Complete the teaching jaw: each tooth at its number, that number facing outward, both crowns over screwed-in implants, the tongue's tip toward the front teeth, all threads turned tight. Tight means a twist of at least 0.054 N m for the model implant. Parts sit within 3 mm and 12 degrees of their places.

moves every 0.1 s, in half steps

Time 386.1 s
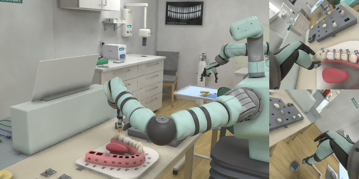C514 R603580651501600500409501541048t513498604i513580605m505537562e697533629 L479607532501600501493501400012t513477604i513443605m505462553e518581452

L419496430497530501500
L418500432496530502500
L421504434498530503500
L432518443498526503500
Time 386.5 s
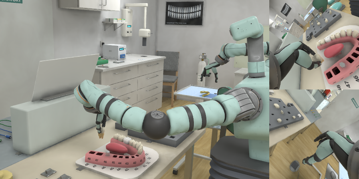C514 R603580651501600500409501541048t513498604i513580605m505537562e697533629 L461608517501600502471502404012t513477604i513443605m505462553e514579459

L446532455496520502500
L470538473
L490536489496504502500
L498520496
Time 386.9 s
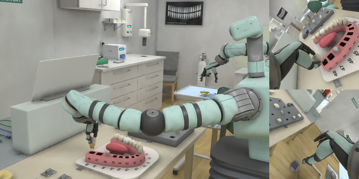C514 R603580651501600500409501541048t513498604i513580605m505537562e697533629 L455616512501600501464501407012t513477604i513443605m505462553e512580467

hold
Lt502484495
hold
L503498499
